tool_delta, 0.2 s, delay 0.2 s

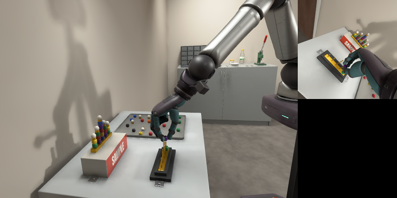R 39 277 574, -1 100 0, -100 -1 -5, 6, tips 15 35 125, 24 56 125, 6 56 125, -10 43 56, -22 41 51. Base. Camera 365, -1 26 97, 100 5 0

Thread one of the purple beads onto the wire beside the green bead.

R500501509500500500494t501514496i498492497m499494497r500500500l500500500 B500500500
